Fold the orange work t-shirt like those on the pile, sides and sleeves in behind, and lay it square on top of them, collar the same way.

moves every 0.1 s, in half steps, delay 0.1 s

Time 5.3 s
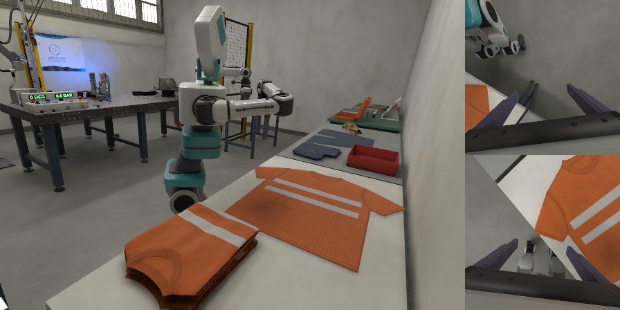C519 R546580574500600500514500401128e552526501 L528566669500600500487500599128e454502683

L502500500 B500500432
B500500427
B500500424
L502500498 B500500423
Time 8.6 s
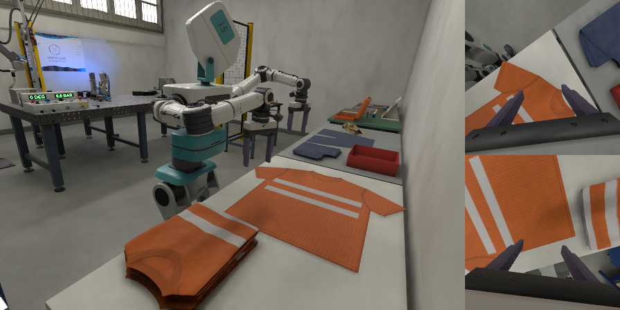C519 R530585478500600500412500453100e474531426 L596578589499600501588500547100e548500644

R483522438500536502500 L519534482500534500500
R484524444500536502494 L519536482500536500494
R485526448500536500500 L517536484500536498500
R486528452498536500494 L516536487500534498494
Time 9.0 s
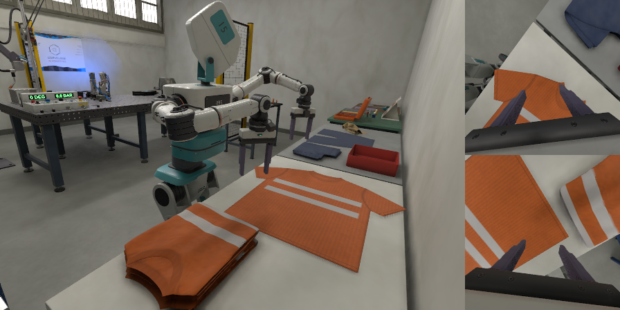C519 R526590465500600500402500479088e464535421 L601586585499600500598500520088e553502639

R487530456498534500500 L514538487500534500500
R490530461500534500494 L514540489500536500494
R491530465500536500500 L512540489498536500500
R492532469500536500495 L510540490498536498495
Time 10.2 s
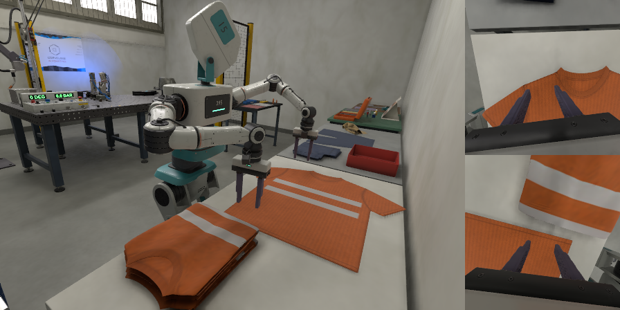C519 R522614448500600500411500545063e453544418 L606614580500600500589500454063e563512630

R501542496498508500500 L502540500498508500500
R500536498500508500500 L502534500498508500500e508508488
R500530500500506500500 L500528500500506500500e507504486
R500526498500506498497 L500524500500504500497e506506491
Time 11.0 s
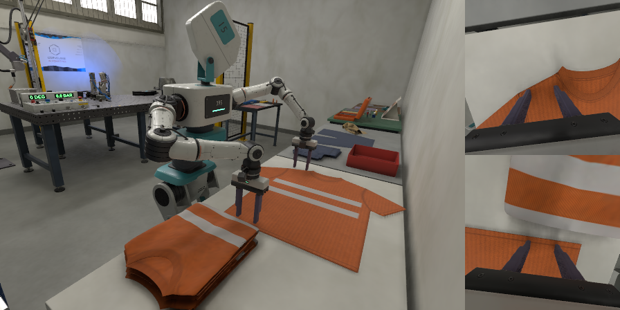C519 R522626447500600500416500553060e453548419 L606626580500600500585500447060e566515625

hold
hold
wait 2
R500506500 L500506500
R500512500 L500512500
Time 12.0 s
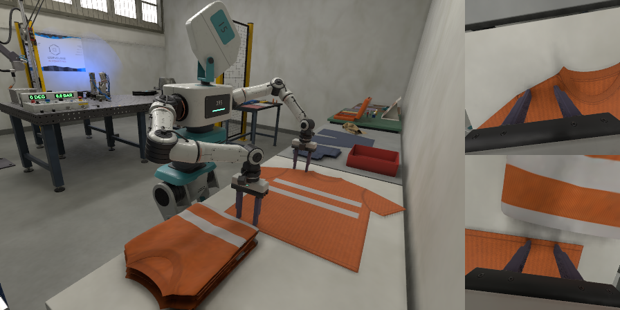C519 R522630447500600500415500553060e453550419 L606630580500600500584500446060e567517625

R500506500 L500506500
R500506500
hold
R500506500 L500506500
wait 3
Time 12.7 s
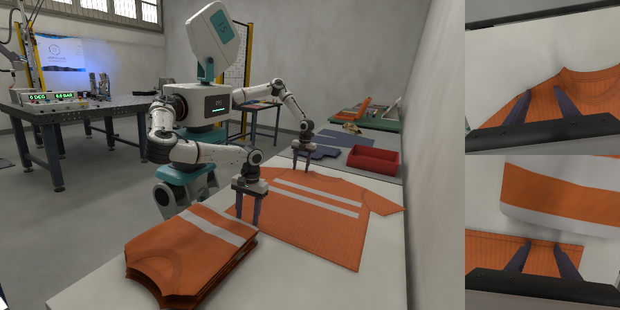C519 R522630447500600500415500553060e453550419 L606630580500600500584500446060e567517624

hold
R500506500500500500490 L500506500500500500490
R500506500500500500490 L500504500500500500490
R500506500500500500490 L500504500500500500490
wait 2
R500506500500500500503 L498504500500500502503
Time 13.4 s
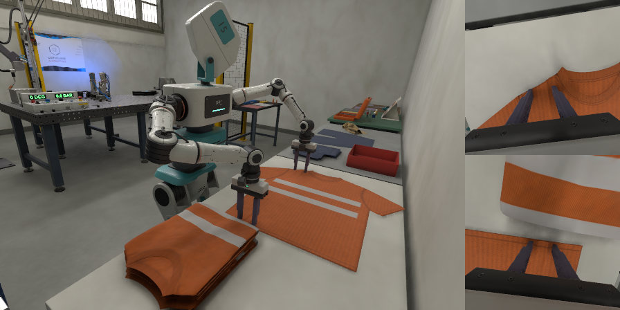C519 R522630447500600500415500553050e453550419 L607630580500600500584499446050e567517625

R500506500500500500493 L498504500500500502493
R498506500500500500490 L500504500500500500490
R498506500500500500490 L500504500502500500490
R498506500500502502490
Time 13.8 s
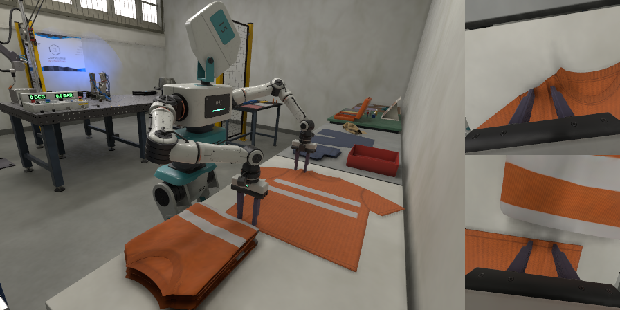C519 R522630447500600500415501553043e453550419 L607630580500600500584500446043e567517624

L498504502500500500503
R500506500500500500503
hold
hold
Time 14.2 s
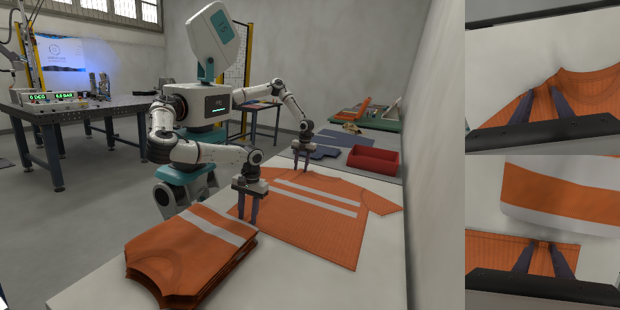C519 R522630447500600500416500554046e453550419 L606630580501600500584499446046e567517625

R498506500500500500490 L500504502500500502490
R498506500500500500490 L500504502500500502490
R498506500500500502490 L500504502502500500490
hold
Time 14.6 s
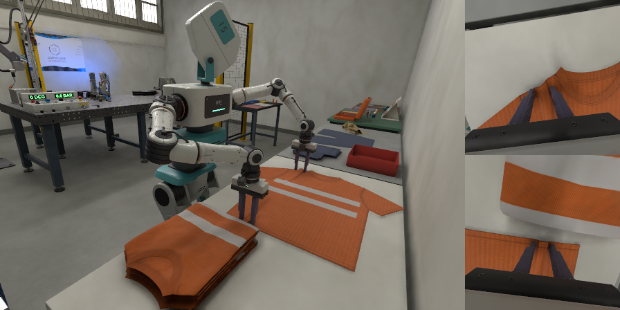C519 R522630447500600500416500554036e454550419 L607630580500600500584500446037e567517624

R498506498500500500503 L498504500500500500503
hold
R498506500500500500490 L498504502500500502490
R500506500500500500490 L500504502500500502490
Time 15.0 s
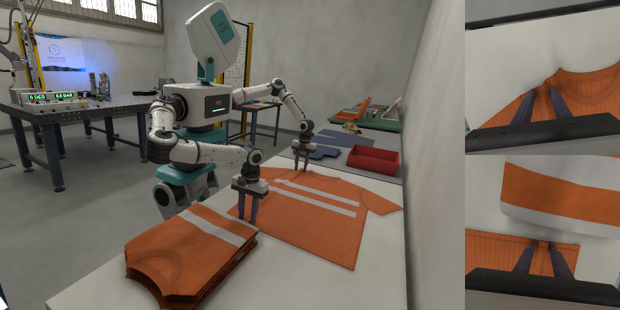C519 R522630447500600500415501553039e453550419 L607630580500600500584500446040e567517625

R498506498500500502490 L500504500502500500490
hold
R498506498500500500503
hold
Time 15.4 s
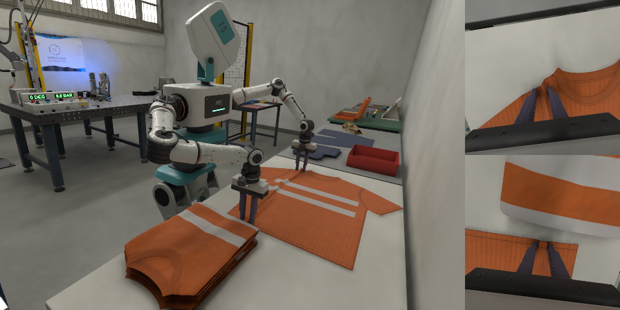C519 R522630447500600500415500553029e453550419 L607630580501600500584500446030e567517624

R498506500500502500493 L498504502500500502493
hold
R498506498500500502500
R498506498500500502490
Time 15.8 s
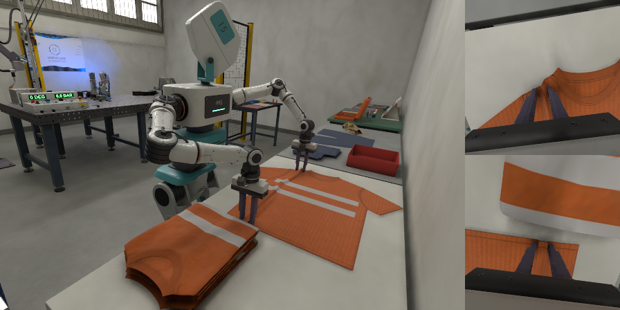C519 R522630447500600500416500554031e453550419 L607630580500600500584500446023e567517624

R500506498500500500490
hold
R498506500500500500495 L498504502500500500492
hold
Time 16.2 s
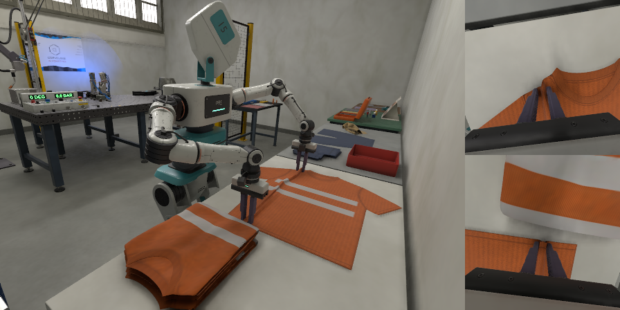C519 R522630447501600500416501554016e453550419 L607630580500600500584500446015e567517624

R498506500500500502500 L498504502500500500503
hold
R498506500500500500493 L500506500500500502495
hold
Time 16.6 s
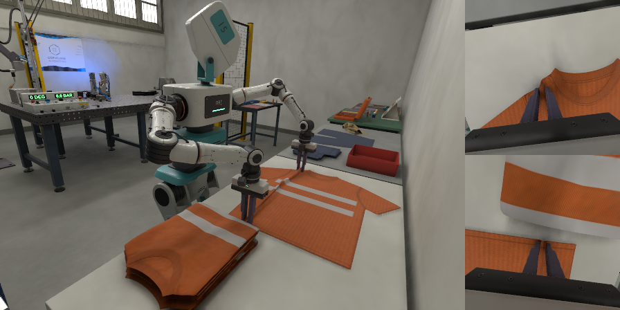C519 R522630447501600500416501554009e453550419 L607630580500600499584500446018e567517625

hold
hold
L498504502
hold
R498506500500500502496 L498506502502500500495
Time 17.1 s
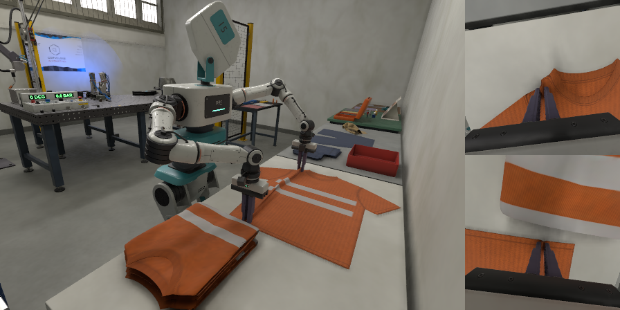C519 R522630447501600500416501554009e453550419 L607630580500600499584500446011e567517625

L498504502502500500495
hold
hold
hold
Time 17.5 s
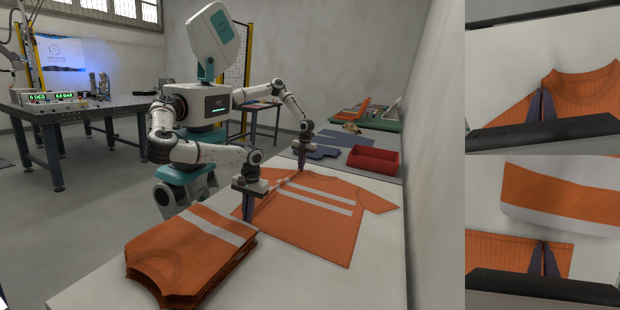C519 R522630447500600500416500554006e453550419 L607630580501600500584499446005e567517624

L498506502500500502509
L498506502500500502490
hold
hold
hold
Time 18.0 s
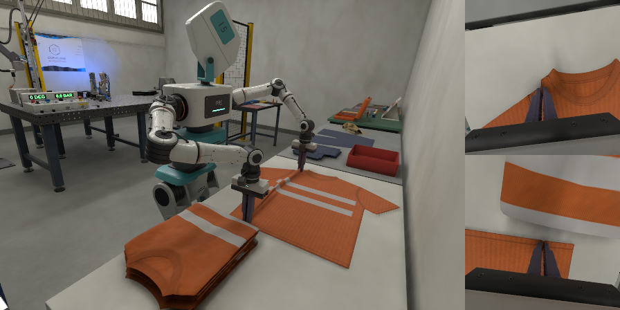C519 R522630447500600500416500553006e453550419 L607630580500600500584500446005e567517624

hold
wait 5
R500500498 L498500502
R500494498 L500494502
R502488498 L502486502500498498500
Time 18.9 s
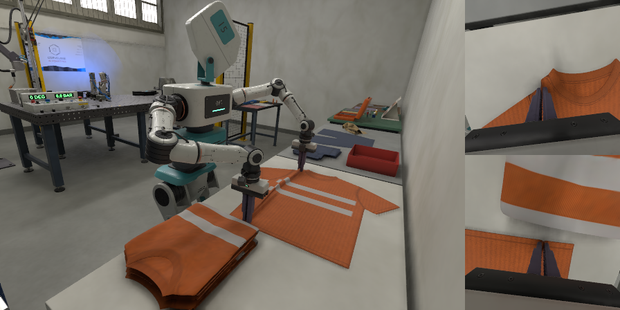C519 R522630447500600500416500554006e453550419 L607630580500600500584500446004e567517625

R502480498500500498500 L502478500
R504472497 L504474499500500498500
R505466495498500498500 L508468498
R505462495498500498500 L508462498498500498500
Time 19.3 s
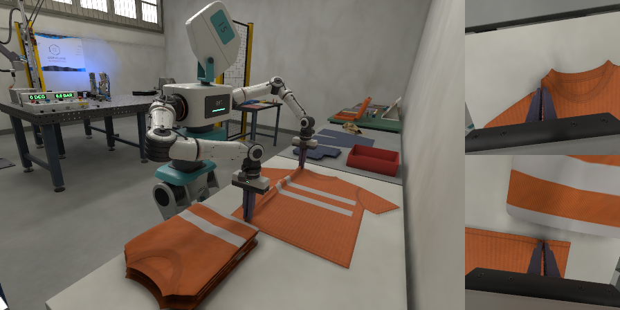C519 R523624446501600499415501553006e453547419 L608624579501600499584499446004e565514627

R507458494 L507458496
R507454494499500496500 L509454494499500496500
R511452492497500496500 L511452494499500496500
R511452492497500496500 L511450494497500496500
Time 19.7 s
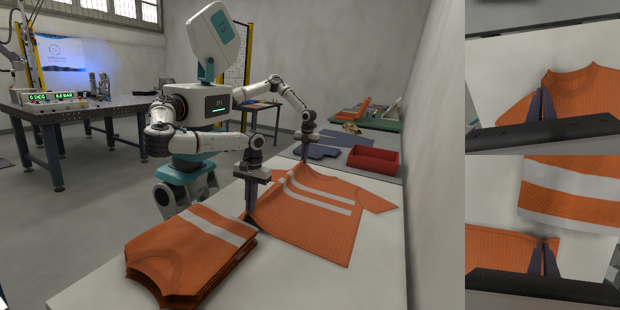C519 R525614445503600498416504553006e453544418 L610614578504600498584496447004e563510629

R515450493497500496500 L515450493497500496500
R514450491497500496500 L514452491497500496500
R514450491497500495500 L514450491497500496500
R514450489497500495500e506474501 L516450490497500495500
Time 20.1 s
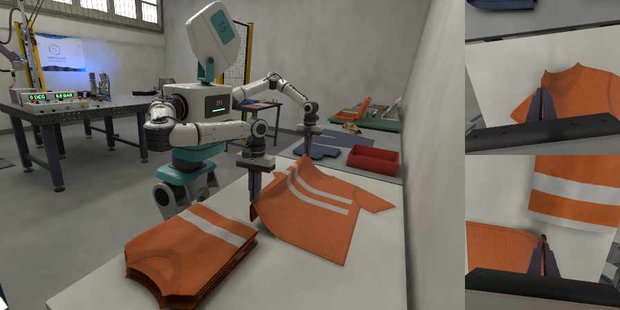C519 R528603443507600496416508553006e453540418 L613602576506600495584492447004e561507631

R516450488497500496500 L518450488
R518450488497500496500 L518450488499500496500
R519452486497500496500 L520450488497500495500
R521448485495500495500 L522448487497500495500
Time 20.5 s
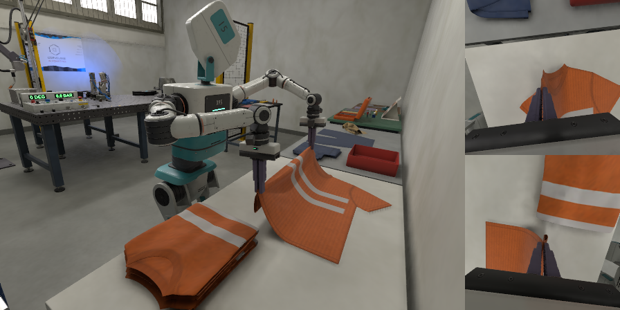C519 R532591440510599494416512553006e455535418 L617591574510599493584488447004e560503630

R522448487495500495500 L522450487497500495500
R521450485497500495500 L521450485497500495500
R523450485 L523450485
R523452485497500496500 L523450485499500496500
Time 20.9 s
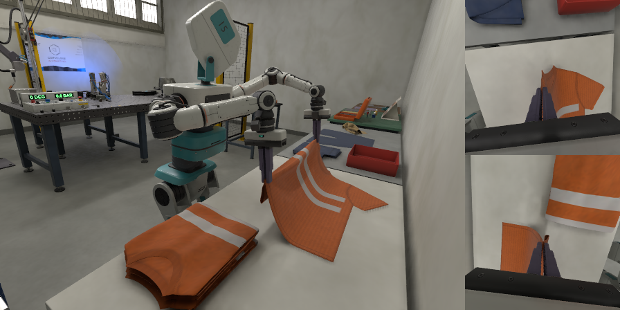C519 R537580437513599492417516553006e458530419 L622580571513599491583484447004e559500628

R523454485495500495500 L523454485497500495500
R521458485 L522458487497500495500
R518462488497500496500 L518464490497500496500
R516470488 L516470488
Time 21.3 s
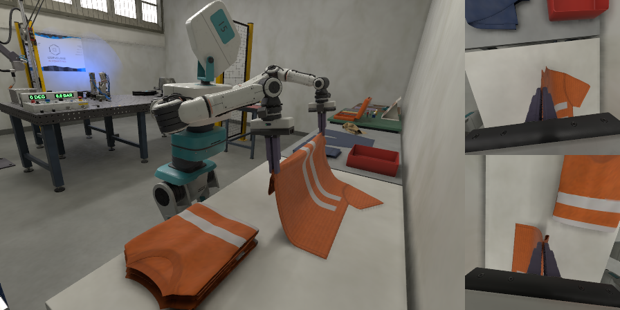C519 R542571434516598490417519552006e462526421 L626571568516598490583481447004e559498625

R514476491497500496500 L514476491499500496500
R511482494 L511482494
R507486494 L507486496
L505492497
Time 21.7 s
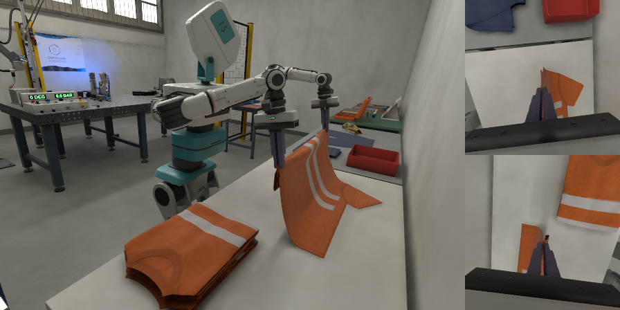C519 R544566433517598489417521552006e464524422 L629566566517598489583479448004e560497622

hold
L500500500
hold
hold
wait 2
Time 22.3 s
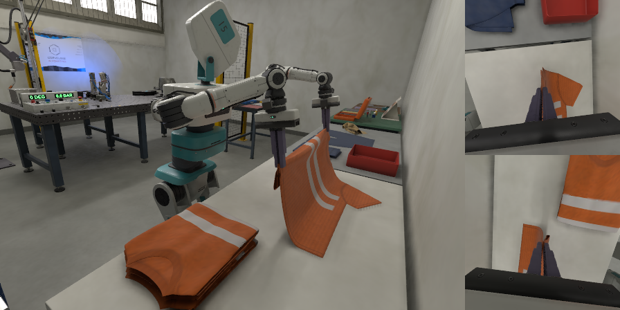C519 R544566433517598489417521552006e464524422 L629566566518598489583479448004e560497622

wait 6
R498502500 L498502502
R495506503 L495506503
R491510506 L491510506
R487512507 L489512508
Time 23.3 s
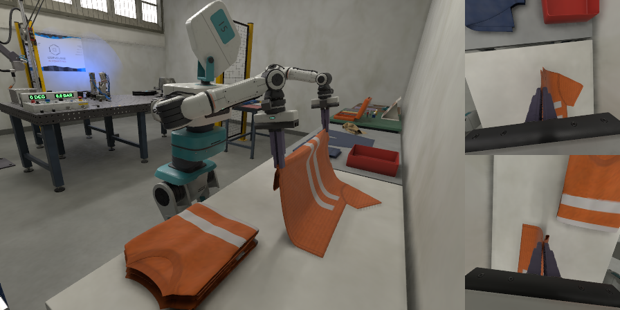C519 R543567434517598489417521552006e463525421 L628567567518598489583479447004e559497623

R485514507 L486516511
R482518510 L482520512
R479524515 L478522513
R477526515 L477524515
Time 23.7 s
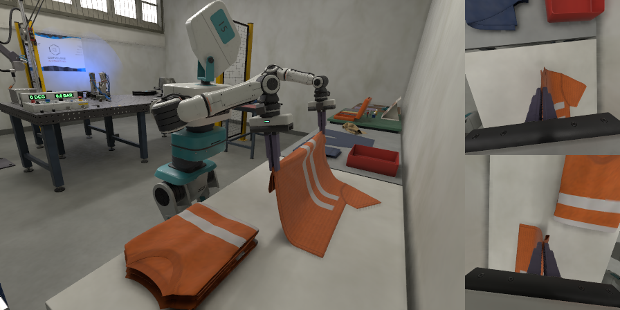C519 R539572436518598488417521552006e459527420 L624572569518598489583479448004e558498628

R475526516 L475526517
R473526516502500502500 L475528517498500498500
R473526518 L473526516
R473526518500500502500 L473526518
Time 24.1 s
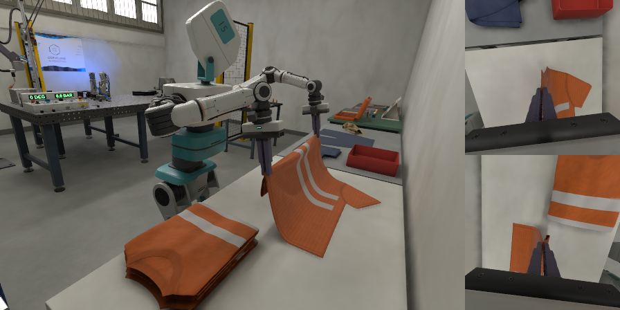C519 R533577440517598489417520552006e455530418 L618578573518598488582478448004e555501635

R473528518 L473526518
R473528516500500502500 L471528518
R471526516502500502500e481504496 L473526518e485510524
R471526518502500502500e479502496 L473526518
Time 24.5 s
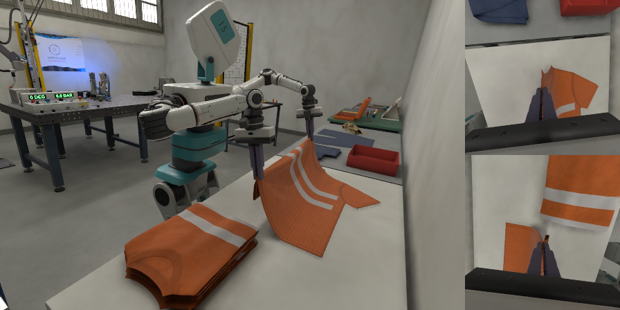C519 R527584443516598490417519553006e450532417 L612584577519598488582478448004e552504641

R473526518500500502500 L473526518500500500500
R473526516500500502500 L473528518500500498500
R473528518 L473528518
R473528518502500502500 L473528518
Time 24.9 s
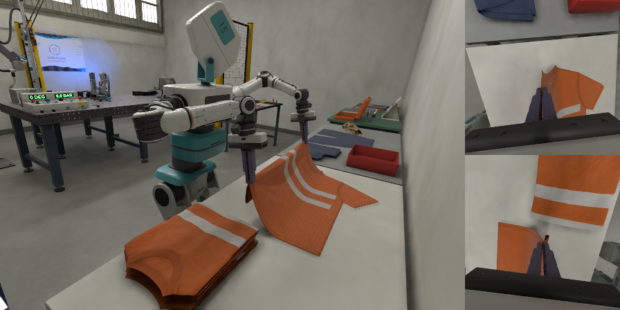C519 R521590447515598490417518552006e447534417 L606590581519597488582477448004e549508648

R475528516 L475528517
R475528516500502502500 L475528517
R473528516500500502500 L475528517
R475528516500500502500 L475528517
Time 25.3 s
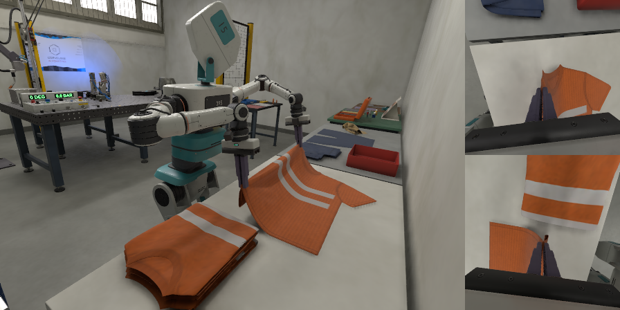C519 R516596451514599491417517553006e443536416 L601596584519597488582477448004e546515653

R475530516500500502500 L473530518
R475530516502500502500 L475530517500500498500
R475530516502500502500 L475530516
R475530516500500502500 L475530516
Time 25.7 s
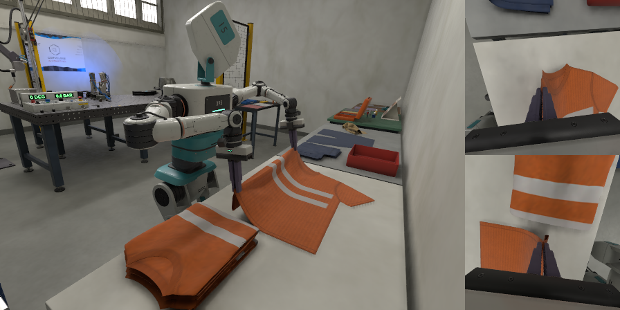C519 R510603454513599492417515553006e440539416 L595603588520597487582476448004e542527660

R475530516500500502500 L477532515e473632520
R477530515500500502500 L477532515e468634511
R477532517500500502500 L475532517e463594508
R475532516500500502500 L475532517500500498500
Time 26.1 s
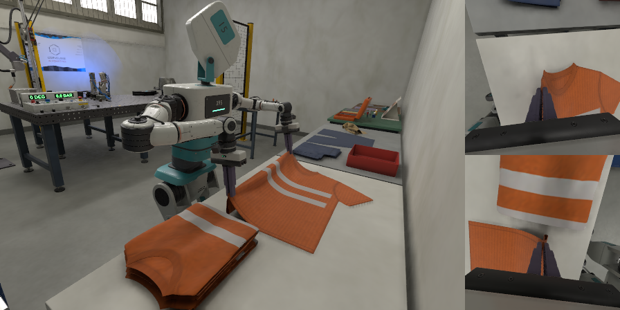C519 R505610458512599492416514553006e438541416 L589610591520597487582476448004e535553663

R475530516502500502500 L477530515500500498500
R477530515502500502500 L475530517
R475532516 L477530517
R477530515500500502500 L477530515
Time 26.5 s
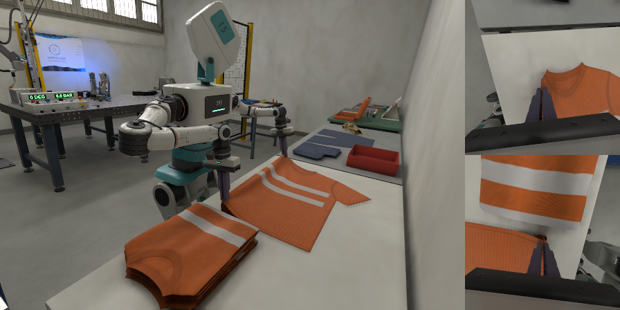C519 R499617461510599494416512553006e436544416 L584617595521597486582475448004e526563664

R479528515 L477530515
R478528513 L479530515
R480526512 L480526512
R482522510500500502500 L484522510500500498500
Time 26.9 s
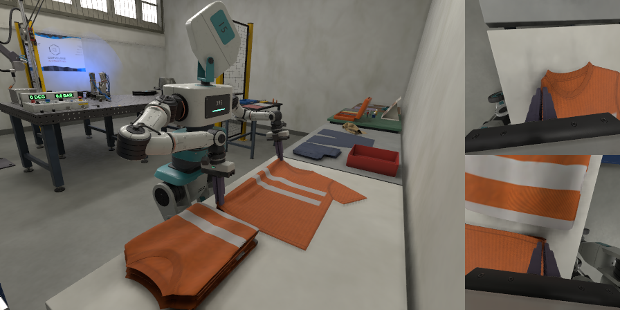C519 R494623464510599494416512553006e434547417 L579623598521597487582475448004e518568665

R486518509 L488518509
R489516506 L489514508
R491512506 L491512506
R493508504 L493510504
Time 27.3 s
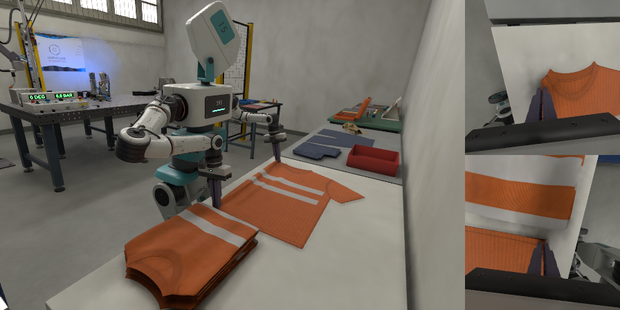C519 R492626466509599494416511553006e433549417 L577626600522597486582474448004e513570665

hold
hold
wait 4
R500500500500500500514 L500498500500500500516
R500498500500500500530 L500498500500500500532
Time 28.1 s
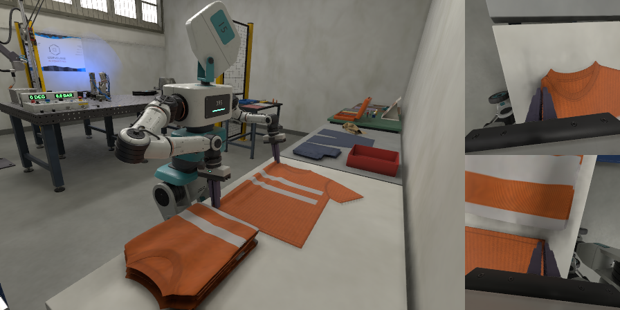C519 R491627466509599494416511553006e433549417 L576627600522597486582475448004e512570665

L500498500
R500498500500500500532 L500498500500500500540
R500498500 L500498500
R500496500500500500504 L500496500500500500520
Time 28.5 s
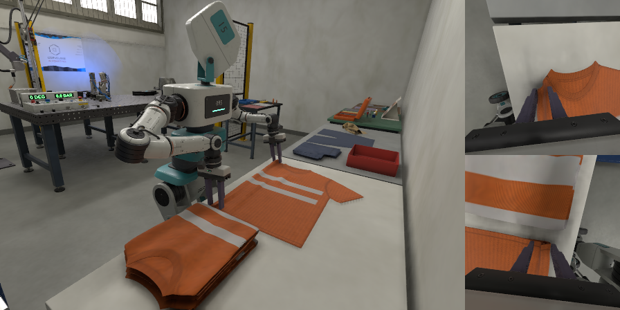C519 R491626466509599494416511553044e433549417 L576626600521597487582475448044e513570665

R500496500 L500496500
R500494500 L500494500
R500488500 L500486500
R500480500500500500504 L500478500500500500505
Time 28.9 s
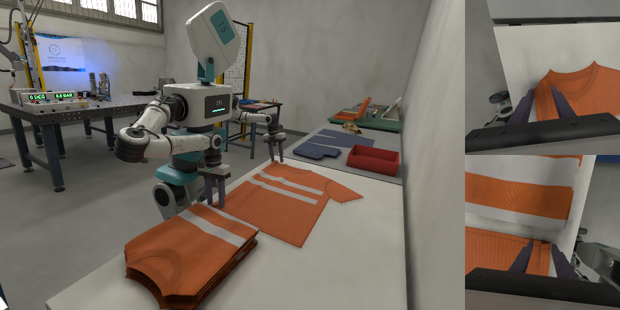C519 R491625466509599494416511553048e433548417 L576625600521597486582475448048e513570665

R502468500 L502470500
R502460500500500500504 L504462497500500500504
R504454497e504476497 L505454497
R509450494500500502500e507474496 L507450494500500502500
